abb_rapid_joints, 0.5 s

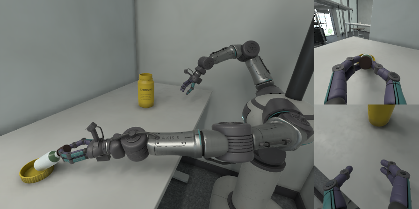R joints 151 15 35 96 -28 -35 87, 404 -46 86, 43 37 -82, 65 -76 0, 48, tips 0 -30 96, 8 29 97, -8 29 97. L joints 108 54 51 40 -137 -5 163, 532 527 80, 91 40 -14, 40 -92 0, 13, tips 0 11 95, 8 -15 96, -8 -12 96. Torso joints 55. Camera 206 709 336, 39 -83 -39, -90 -43 2
T_ROB_R: MoveAbsJ [151.0,15.4,35.5,95.8,-27.8,-35.1,86.6], vmax, fine, tool0;
T_ROB_R: g_MoveTo 48.2;
T_ROB_R: Set_thumb [0.0,-30.2,95.8];
T_ROB_R: Set_index [7.6,29.3,96.6];
T_ROB_R: Set_middle [-7.6,29.2,96.9];
T_ROB_L: MoveAbsJ [108.1,53.6,50.9,39.8,-137.0,-4.8,163.0], vmax, fine, tool0;
T_ROB_L: g_MoveTo 13.0;
T_ROB_L: Set_thumb [0.0,10.8,94.9];
T_ROB_L: Set_index [7.6,-14.5,96.4];
T_ROB_L: Set_middle [-7.6,-12.4,96.2];
Set_torso [55.3];

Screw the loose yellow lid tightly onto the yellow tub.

T_ROB_R: MoveAbsJ [151.0,15.5,35.5,95.8,-27.8,-35.2,86.5], vmax, fine, tool0;
T_ROB_R: Set_thumb [0.0,-29.6,95.4];
T_ROB_R: Set_index [7.6,29.6,96.6];
T_ROB_R: Set_middle [-7.6,29.5,96.9];
T_ROB_L: MoveAbsJ [136.7,60.1,21.5,63.2,-105.9,-4.7,137.8], vmax, fine, tool0;
T_ROB_L: g_MoveTo 0.3;
T_ROB_L: Set_thumb [0.0,-14.3,78.9];
T_ROB_L: Set_index [7.6,11.3,82.5];
T_ROB_L: Set_middle [-7.6,11.5,82.2];
